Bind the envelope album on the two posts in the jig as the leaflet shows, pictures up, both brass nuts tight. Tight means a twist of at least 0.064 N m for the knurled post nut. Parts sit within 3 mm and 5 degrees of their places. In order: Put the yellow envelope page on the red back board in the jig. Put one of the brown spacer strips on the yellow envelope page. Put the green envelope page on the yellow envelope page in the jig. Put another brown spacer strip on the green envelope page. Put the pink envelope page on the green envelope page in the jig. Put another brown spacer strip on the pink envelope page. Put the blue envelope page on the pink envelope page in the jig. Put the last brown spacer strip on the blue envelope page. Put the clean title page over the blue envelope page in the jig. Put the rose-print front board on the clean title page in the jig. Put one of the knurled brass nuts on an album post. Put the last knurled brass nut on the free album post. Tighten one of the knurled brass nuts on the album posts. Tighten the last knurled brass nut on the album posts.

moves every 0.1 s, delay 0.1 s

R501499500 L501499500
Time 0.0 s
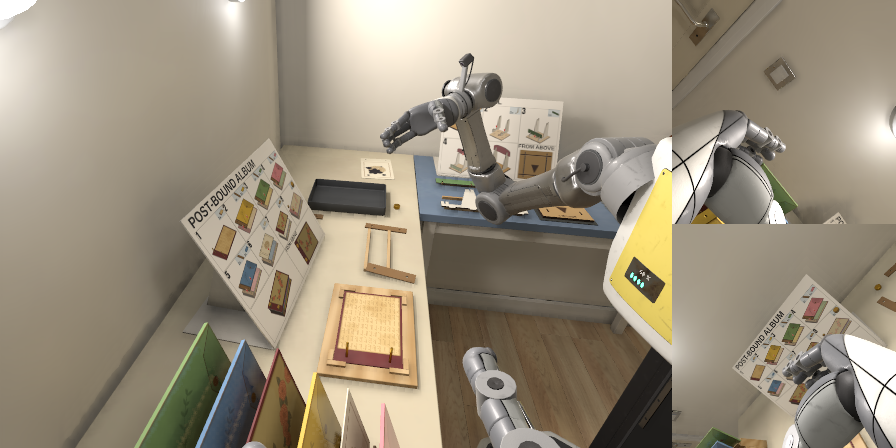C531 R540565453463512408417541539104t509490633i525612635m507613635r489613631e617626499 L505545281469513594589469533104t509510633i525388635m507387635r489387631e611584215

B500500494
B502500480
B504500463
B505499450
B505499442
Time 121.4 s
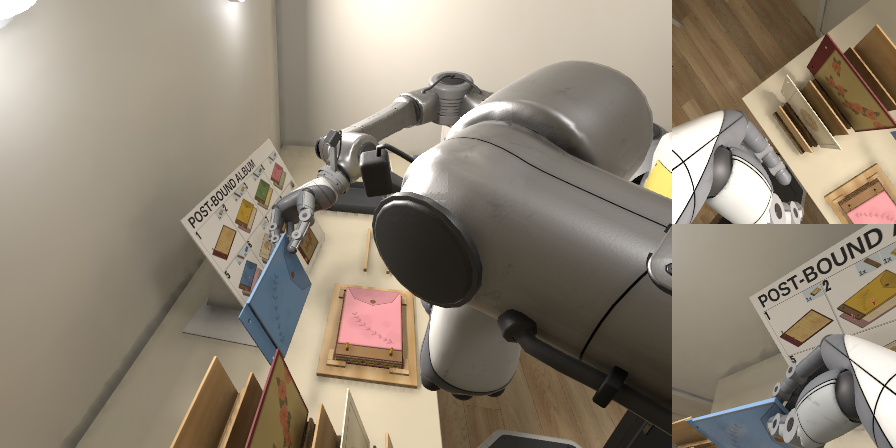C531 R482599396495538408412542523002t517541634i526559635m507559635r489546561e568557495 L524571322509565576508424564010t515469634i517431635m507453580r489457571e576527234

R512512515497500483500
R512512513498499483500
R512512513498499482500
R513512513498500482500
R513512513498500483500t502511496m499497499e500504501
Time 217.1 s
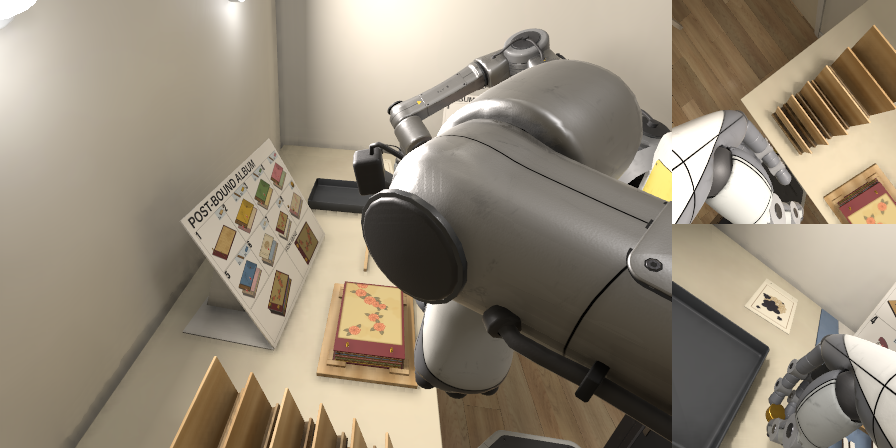C531 R552634530500600500517500599008t517538634i527566636m506558634r489545562e618536517 L523571322510565576508424564010t515469634i517431635m507453580r489457571e575527234

Rt500514495
Rt500514495r500502499
R501498497t500514496
R499497489500498500500t500514496e493495497
R497496478500495500500t500514496e492495497
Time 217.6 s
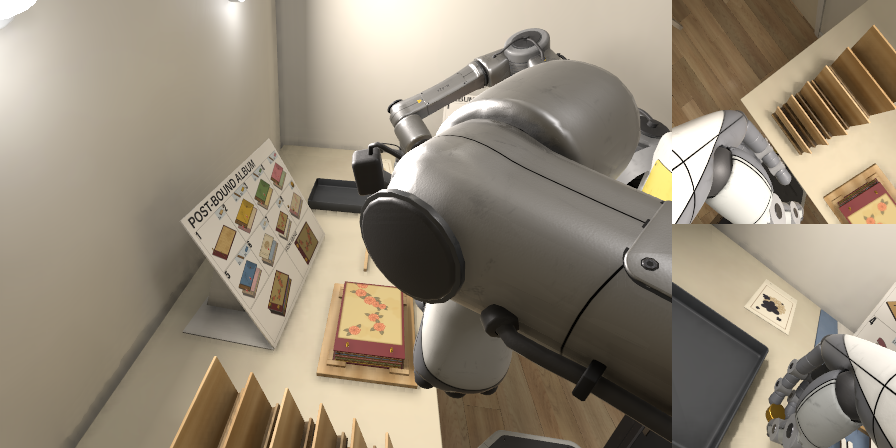C531 R552634529500600500517500599008t517538634i527566636m506558634r489547560e619536517 L523571323510565576508424564010t515469634i517431635m507453580r489457571e574527234

R495493464500491500500t500514495e491496497
R493492454500488500500t500514495m500497499e487495495
R492492449500487500500t500514495e483494494
R492492448500487500500t500514495i497487496e480494493
R493491448500487500500t500514495e476494491
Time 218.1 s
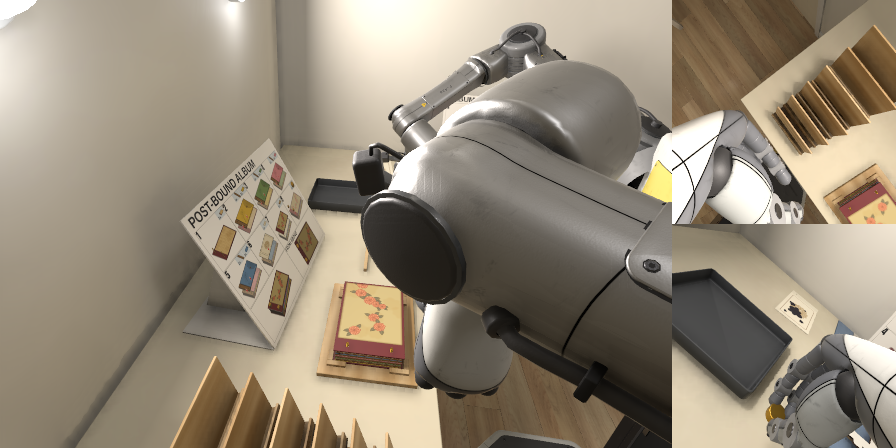C531 R548631507500600500497500600008t517538634i527566636m506559635r489547560e613533515 L523571322510565576508424564010t515469634i517431635m507453580r489457571e574527234

R493491448499486500500t499514495e474493489
R493492449499486499500t499514495
R492493448499487500500t499514495
R492494448500487500500t499514495
R492494448500487500500t499514495
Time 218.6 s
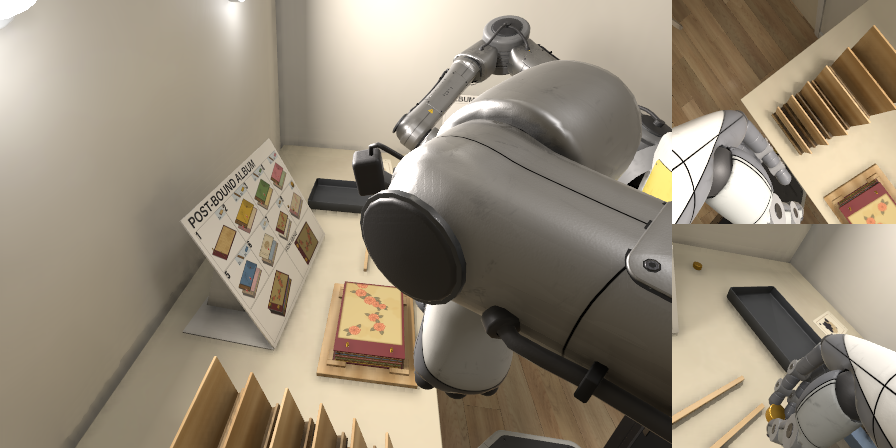C531 R544627478500600500472500596008t516538634i526565636m506558635r489547560e599529509 L523571322510565576508424564010t515469634i517431635m507453580r489457571e574527234

R493495448499486500500t499514495m500498499e465493476
R493495449499486500500t499514495
R493496449499487500500t499514495
R492497448499487500500t499514495i497487495
R493498449499487500500t499514495
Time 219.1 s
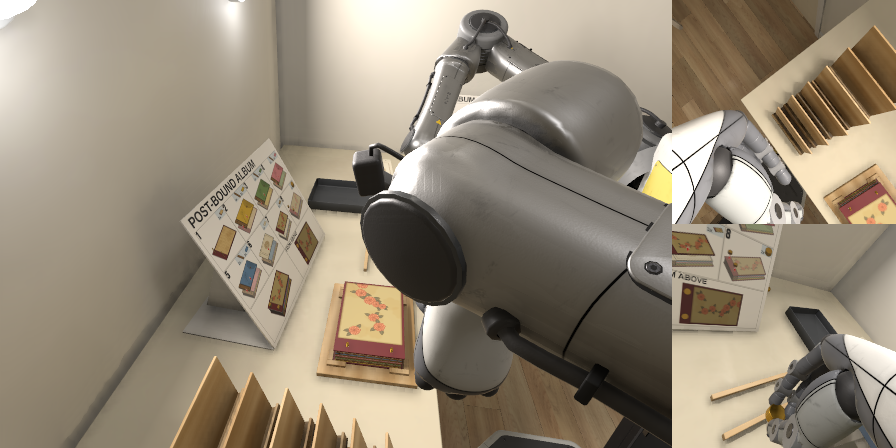C531 R539625449500600500448500585008t516538634i526565636m506558635r489547560e580526495 L523571322510565576508424564010t515469634i517431635m507453580r489457571e575527234

R493499449499486500500t499514495e467498464
R493500449500486500500t499514495
R492500448500487500500t499514495
R492501449499487500500t498514495
R493502450499486500500t498514495
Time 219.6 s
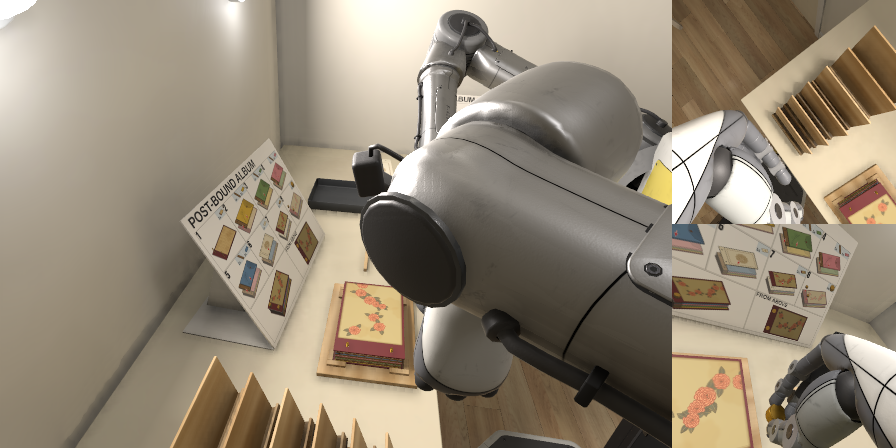C531 R535625420500600501428500569008t516537633i526565636m506558635r489547560e561526474 L523571322510565576508424564010t515469634i517431635m507453580r489457571e575527234

R493502450499486500500t498514495
R492501449499487501500t498514495m501499499e482503461
R492501449499487501500t498514495e485503461
R493501450499487500500t498514495e487505464
R494502456499488500500t498514496m500499500e489507470
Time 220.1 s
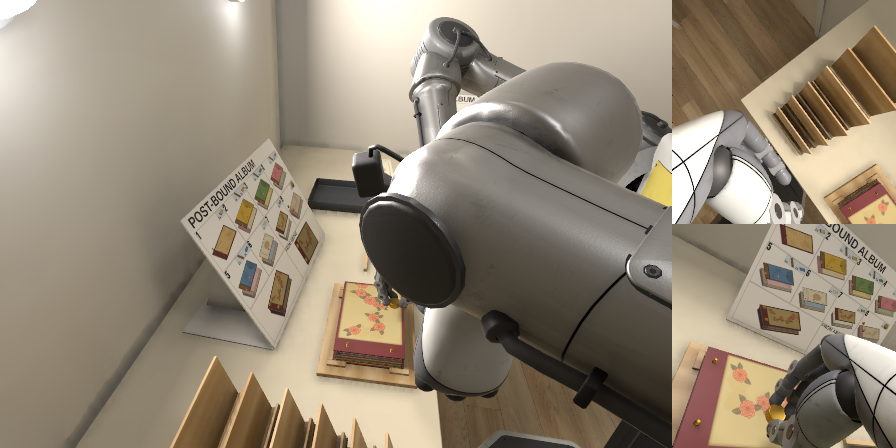C531 R530626392500600501413500549008t516537633i526565636m507559634r489547560e550528452 L523571322510565576508424564010t515469634i517431635m507453580r489457571e575527234

R495502465499490501500t498514496e492505476
R497503480499494501500t498514496
R499504492499497501500t498514495
R500503499499499500500t498514495
Rt498514495
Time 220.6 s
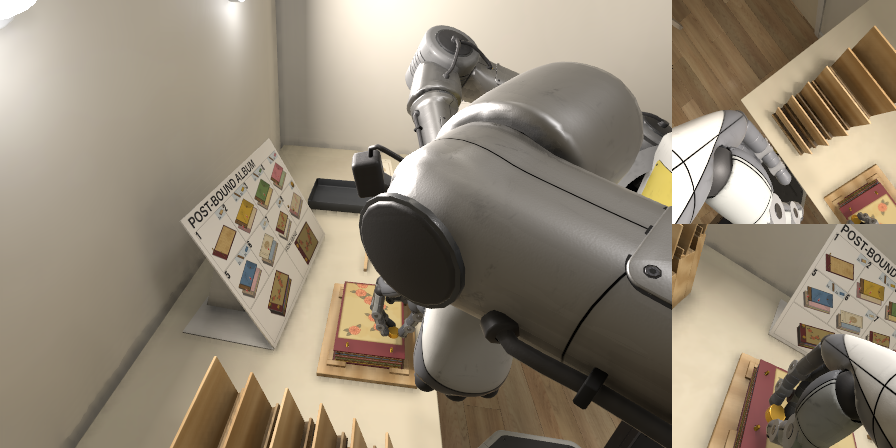C531 R528628378500600500407500537009t516537634i526565636m507559635r489547560e547530440 L523571322510565576508424564010t515469634i517431635m507453580r489457571e574527234

R501499501t497514495
Rt497514495
R501500501t497514495
R502506501t497514495
R502512500t497514495
R502514500t497514495
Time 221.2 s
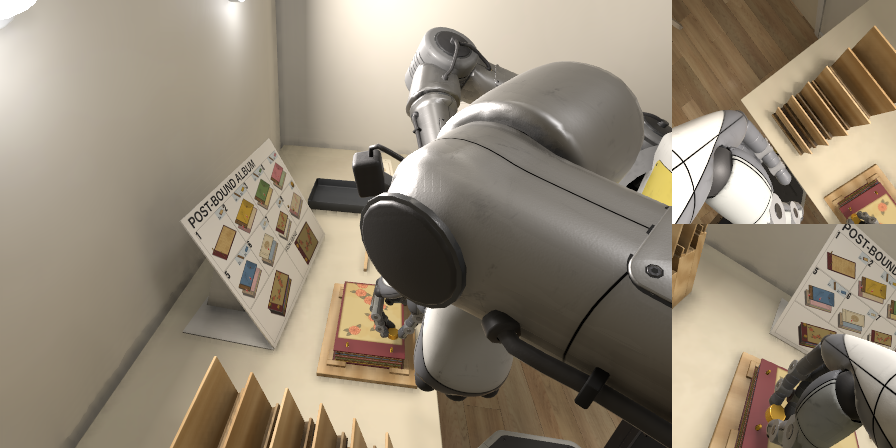C531 R528629378500600500407500538009t516537633i526565636m507559635r489547560e546531440 L523571322510565576508424564010t515469634i517431635m507453580r489457571e575527234

R502512500t497514495
R501508500t497514495
R501505501t497514495
R502503501t497514495
R502503501t497514495
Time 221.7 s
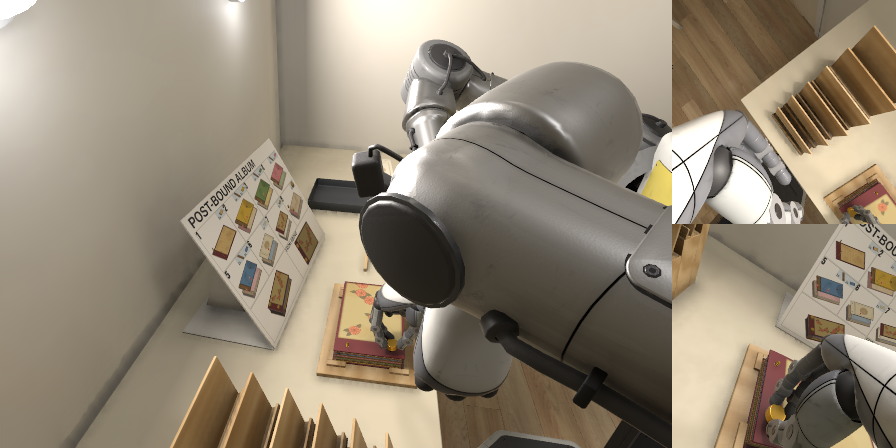C531 R528635378500600500407500538009t516537633i526565636m507559635r489547560e545536438 L523571322510565576508424564010t515469634i517431635m507453580r489457571e574527234

Rt496514496
Rt496514496
Rt496514496
R501499500t496514495m500499500
Rt496514495
